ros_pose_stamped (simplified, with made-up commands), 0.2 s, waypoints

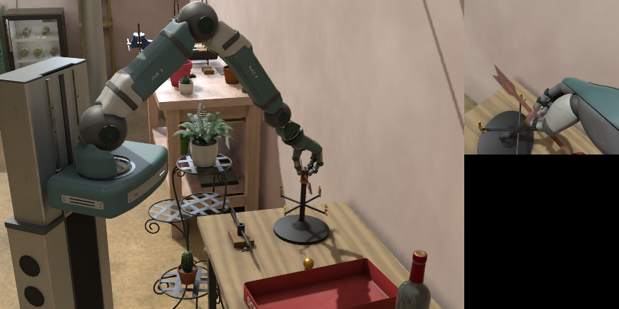R 456 459 208, -9 12 -99, 81 58 0, 14, tips 15 31 124, 24 60 125, 5 60 125. Base. Camera 776 -1085 897, -31 87 -38, 94 34 0
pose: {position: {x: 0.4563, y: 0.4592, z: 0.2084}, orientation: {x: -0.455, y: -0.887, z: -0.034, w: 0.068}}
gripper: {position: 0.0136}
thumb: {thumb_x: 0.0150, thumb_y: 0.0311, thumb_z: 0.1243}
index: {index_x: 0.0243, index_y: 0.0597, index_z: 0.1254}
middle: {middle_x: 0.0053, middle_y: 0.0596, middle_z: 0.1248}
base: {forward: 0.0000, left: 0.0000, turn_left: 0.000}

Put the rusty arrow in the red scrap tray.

pose: {position: {x: 0.4563, y: 0.4592, z: 0.2104}, orientation: {x: -0.455, y: -0.887, z: -0.033, w: 0.064}}
gripper: {position: 0.0002}
thumb: {thumb_x: 0.0180, thumb_y: 0.0571, thumb_z: 0.1143}
index: {index_x: 0.0213, index_y: 0.0457, index_z: 0.1204}
middle: {middle_x: 0.0054, middle_y: 0.0477, middle_z: 0.1198}
base: {forward: 0.0009, left: 0.0000, turn_left: 0.000}
